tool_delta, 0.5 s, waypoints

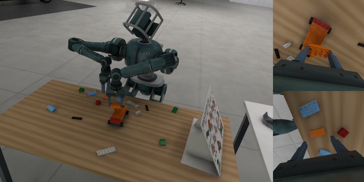R -167 754 1300, 0 100 0, -28 0 -96, 79. L -77 726 1059, 0 100 1, -100 0 -1, 63. Base. Camera 828, 4 50 86, 100 -7 0

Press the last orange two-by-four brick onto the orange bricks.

R508501518500501500500 L542481519501501527490 B500500500
